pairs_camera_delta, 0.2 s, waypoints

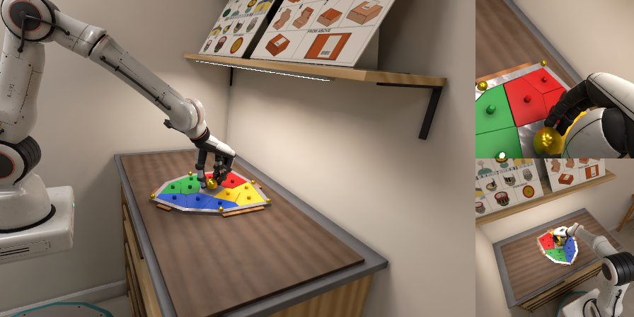R -95 80 1017, -8 94 34, 66 -20 72, 39, tips 23 33 177, 34 94 178, 9 93 178, -15 61 79, -31 60 72. Base. Camera 482, 9 -94 -33

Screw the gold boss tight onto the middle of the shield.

position x=+0 y=+3 z=+1 grip=-15 thumb thumb_x=+1 thumb_y=+20 thumb_z=-4 index index_x=-1 index_y=-10 index_z=-2 middle middle_x=+0 middle_y=-8 middle_z=-3 ring ring_x=+0 ring_y=+0 ring_z=+0 little little_x=+1 little_y=+0 little_z=+0 | base forward=+0 left=+0 turn_left=+0.0
